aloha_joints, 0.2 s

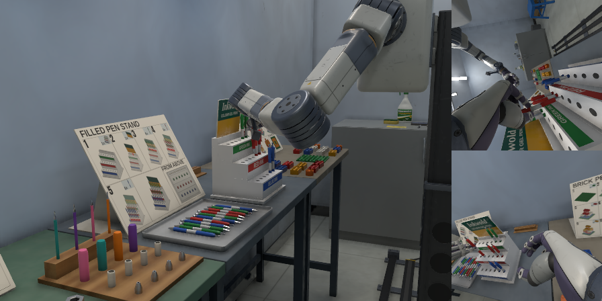R joints 15 97 -56 129 -119 -6 -103, 390 -250 1072, 5 82 -57, 99 -11 -8, 30, tips 15 24 124, 24 69 126, 7 69 125, -10 40 66, -22 39 60. L joints 24 45 -45 115 -81 44 57, 457 34 1047, 64 -60 -48, 66 75 -5, 0, tips 15 -36 125, 16 -58 126, 7 -43 71, -10 -40 64, -21 -40 58. Torso joints 844. Base. Camera -65 1373 1221, 41 -89 -17, -91 -42 -1
[0.421, 0.785, -0.778, 2.002, -1.421, 0.760, 0.987, 0.00, 0.015, -0.036, 0.125, 0.016, -0.058, 0.126, 0.007, -0.043, 0.071, -0.010, -0.040, 0.064, -0.021, -0.040, 0.058, 0.253, 1.696, -0.978, 2.253, -2.078, -0.103, -1.804, 0.32, 0.015, 0.024, 0.124, 0.024, 0.069, 0.126, 0.007, 0.069, 0.125, -0.010, 0.040, 0.066, -0.022, 0.039, 0.060, 0.844, 0.000, 0.000, 0.000]

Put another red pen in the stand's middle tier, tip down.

[0.429, 0.716, -0.803, 1.963, -1.449, 0.750, 0.895, 0.00, 0.016, -0.039, 0.124, 0.016, -0.055, 0.125, 0.007, -0.043, 0.071, -0.010, -0.040, 0.064, -0.021, -0.040, 0.057, 0.261, 1.696, -0.985, 2.255, -2.069, -0.102, -1.814, 0.32, 0.015, 0.023, 0.125, 0.024, 0.069, 0.125, 0.007, 0.069, 0.125, -0.010, 0.040, 0.066, -0.021, 0.039, 0.060, 0.844, 0.000, 0.000, 0.000]
